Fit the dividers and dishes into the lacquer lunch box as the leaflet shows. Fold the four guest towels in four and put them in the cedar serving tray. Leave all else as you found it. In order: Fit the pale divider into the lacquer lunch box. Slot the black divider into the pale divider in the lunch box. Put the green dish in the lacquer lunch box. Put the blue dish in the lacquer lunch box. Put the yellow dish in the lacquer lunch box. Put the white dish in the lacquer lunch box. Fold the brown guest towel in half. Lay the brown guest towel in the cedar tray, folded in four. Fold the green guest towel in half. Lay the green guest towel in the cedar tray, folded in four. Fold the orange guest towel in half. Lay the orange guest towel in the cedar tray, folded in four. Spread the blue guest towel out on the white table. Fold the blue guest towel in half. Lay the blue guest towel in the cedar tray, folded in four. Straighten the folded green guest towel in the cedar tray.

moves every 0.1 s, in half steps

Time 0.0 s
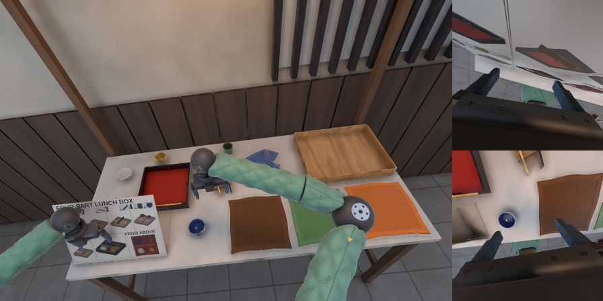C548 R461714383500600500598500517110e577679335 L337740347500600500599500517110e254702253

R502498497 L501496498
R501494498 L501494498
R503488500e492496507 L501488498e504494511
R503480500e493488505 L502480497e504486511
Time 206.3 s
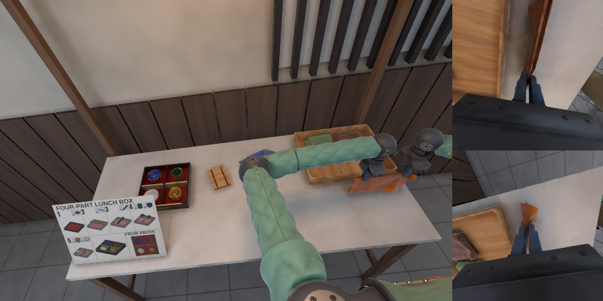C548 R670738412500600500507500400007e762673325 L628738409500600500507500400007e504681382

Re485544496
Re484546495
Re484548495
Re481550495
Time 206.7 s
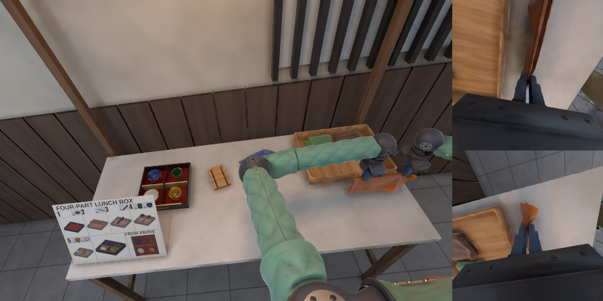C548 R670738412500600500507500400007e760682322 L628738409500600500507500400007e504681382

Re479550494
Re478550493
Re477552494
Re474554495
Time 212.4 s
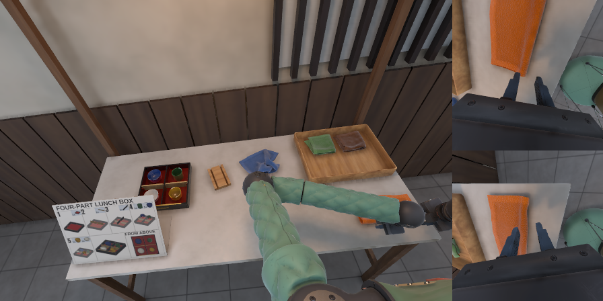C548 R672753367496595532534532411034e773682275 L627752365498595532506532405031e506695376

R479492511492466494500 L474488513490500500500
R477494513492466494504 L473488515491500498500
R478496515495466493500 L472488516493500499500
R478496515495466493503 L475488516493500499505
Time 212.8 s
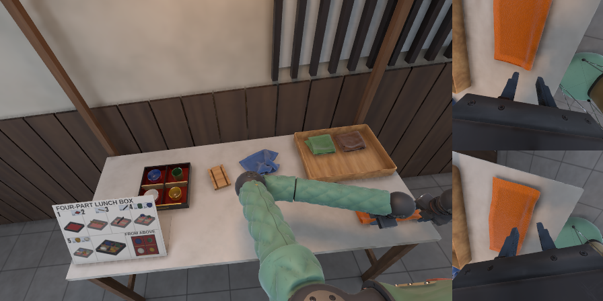C548 R667752371494596526556525421038e771686281 L622749368499597526507526404036e499694376

R479496514493466492500 L475488516491500498500
R477498513492466494500 L473488515490500500500
R479496514492466494500 L472488516492500501500
R480496512495466493505 L475488516493500499505
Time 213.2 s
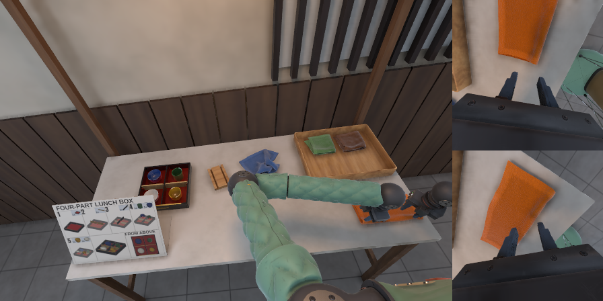C548 R663752374493598519575518437041e767691288 L617747372499598519507519402041e492692375

R479496514495466493500 L473488515491500498500
R482496514492468494500 L473488515491500498500
R479494514492468494500 L475488516493500499500
R479494514495466493504 L474488517492500501504
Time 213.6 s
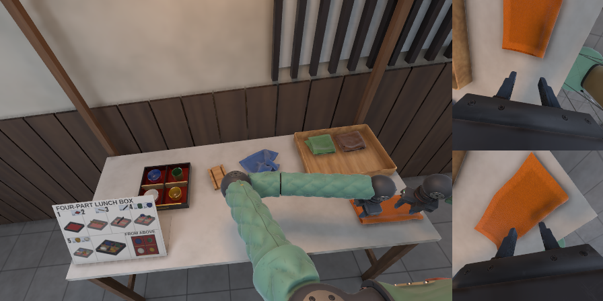C548 R659752377493599512589512457046e764695295 L612745376500599513507513401046e486690374

R482496514495466493500 L474488517492500501500
R480496512492466494500 L473486515491500498500
R480496512493466492500 L473486515491500498500
R480496512493466492505 L473488515493500499505
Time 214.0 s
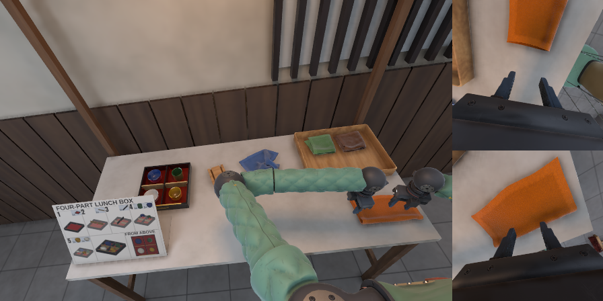C548 R655751381496600506598506480050e759698303 L606743380500600507507507400050e480688373

R482496514493466492500 L473488515493500499500
R482496514494468495500 L474488513491500498500
R484496510495476496500e478518528 L481490511493500499500
R491496505497484498500e481514521 L488492506
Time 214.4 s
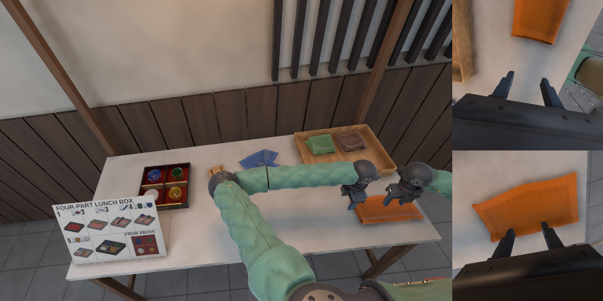C548 R652751384499600501600501503055e755701310 L601741383500600501507501400055e476686372

R496496502500492497500 L493494502
hold
R497496498500500500500
hold
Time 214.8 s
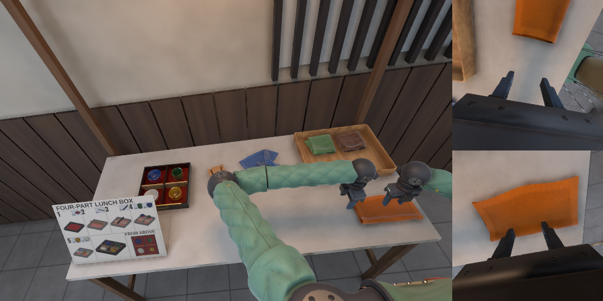C548 R651751384500600500600500507055e754702311 L601741383500600501507501400055e475686372

R498500499
R498508499
R499520502
R498534503
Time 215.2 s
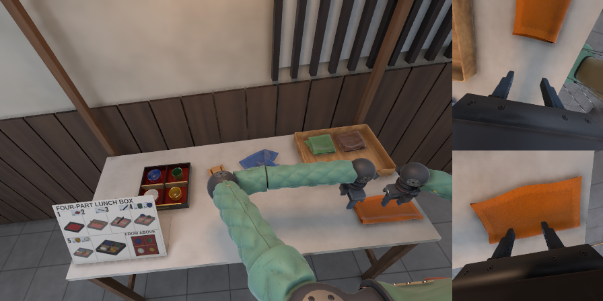C548 R651755385500600500600500506055e754702311 L601741383500600501507501400055e475686372

R498544506
R498548506500498500500
R498546506
R496536505500500500500
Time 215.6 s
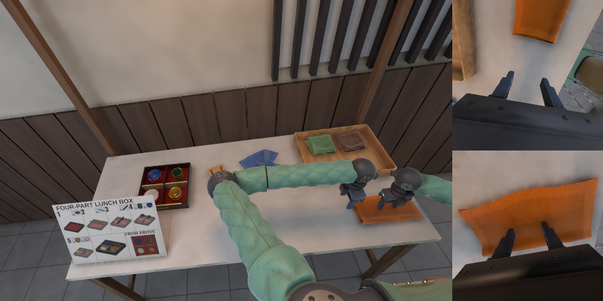C548 R651765386500600500600500507055e752705310 L601741383500600501507501400055e475686372

R496524502
hold
R500500497
hold
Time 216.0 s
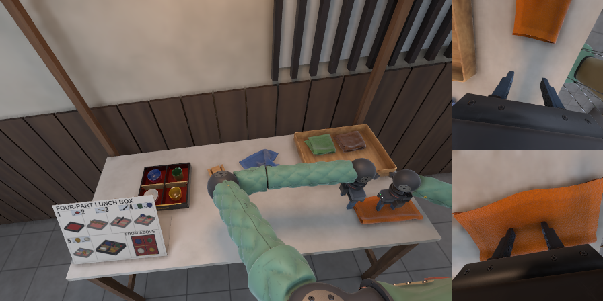C548 R651767387500600500600500507055e751707310 L601741383500600501507501400055e475686372

hold
R498498499
R498500499
R498502499
R498504499
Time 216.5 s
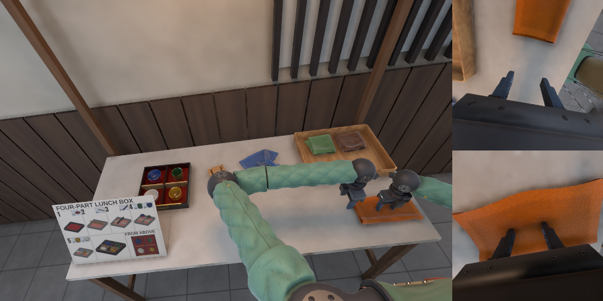C548 R651768387500600500600501507055e751707310 L601741383500600501507501400055e475686372

hold
hold
R498502499
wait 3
R498504499500500500495
hold
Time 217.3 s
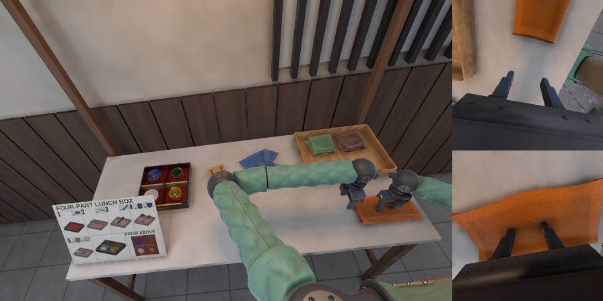C548 R651768387500600500600500507054e751707310 L601741383500600501507501400055e475686372

R498502499
hold
R500502497500500500495
hold
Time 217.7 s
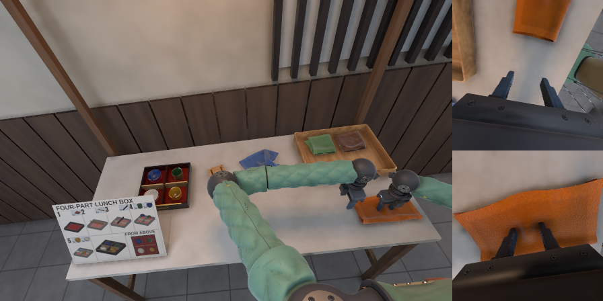C548 R651768387500600500600500507046e751707310 L601741383500600501507501400055e475686372

hold
hold
R498504496500500500495
hold
R500502497
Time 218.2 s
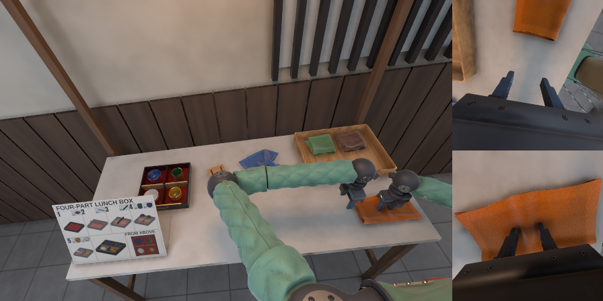C548 R651768387500600500600500507041e751707310 L601741383500600501507501400055e475686372

hold
R500502497500500500496
hold
R497504498
hold
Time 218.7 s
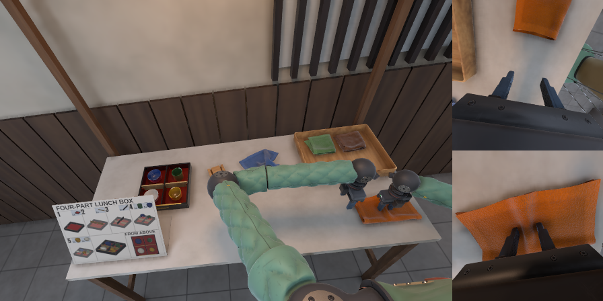C548 R651768387500600500600500507037e751707310 L601741383500600501507501400055e475686372

R498502496500500500494
hold
hold
hold
R500504497500500500496
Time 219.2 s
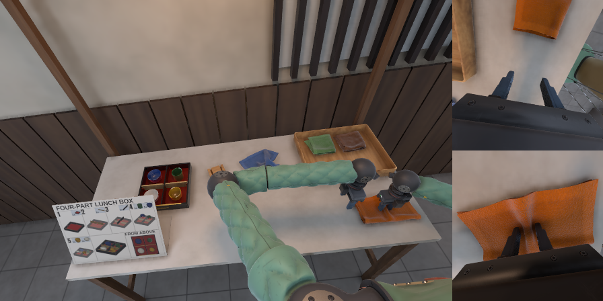C548 R651768387499600500600501507028e751707310 L601741383500600501507501400055e475686372

hold
R500502497
hold
R498504499498500499494
hold
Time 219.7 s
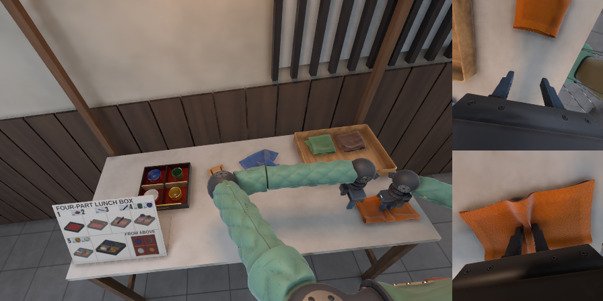C548 R651768387500600499600500507022e751707310 L601741383500600501507501400055e475686372

hold
R500502497
R500502497500500500495
hold
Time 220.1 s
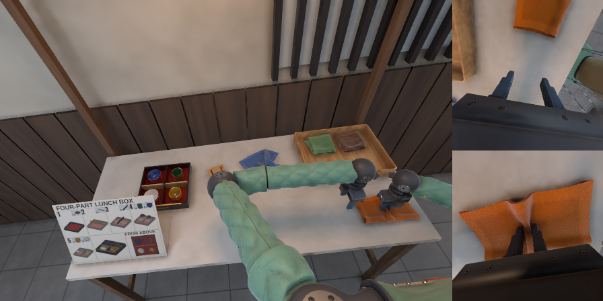C548 R651768387500600499600500507018e751707311 L601741383500600501507501400055e475686372

R498496499
hold
hold
hold
hold
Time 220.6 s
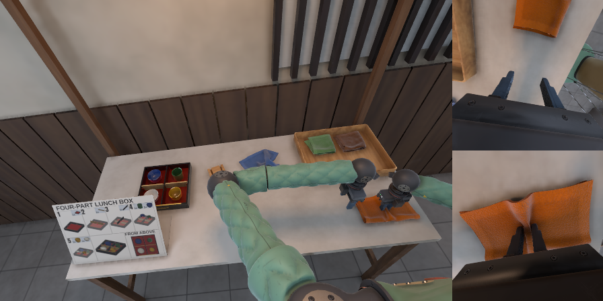C548 R651768387500600499600500507018e751707311 L601741383500600501507501400055e475686372

R500488497500500500483
R500476497
R498462499
R497452498501500498500
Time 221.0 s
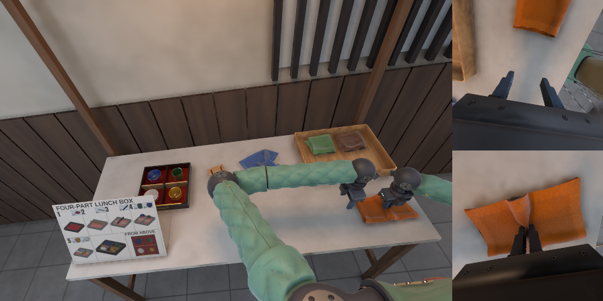C548 R651764387500600499600500507008e752705311 L601741383500600501507501400055e475686372

R498446496
R498444499
R498444499
R498446499
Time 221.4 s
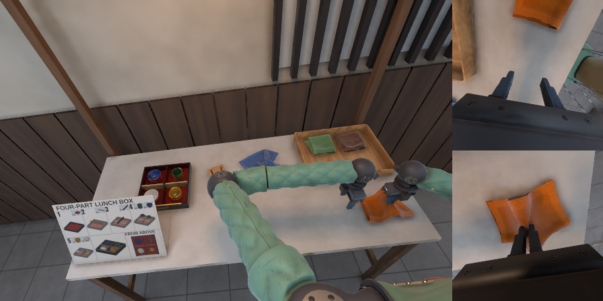C548 R651753387500600500600500507008e753702314 L601741383500600501507501400055e475686372

R499446502503500500500
R496446505e495496516
R494446508500500500500e490500520
R493448509
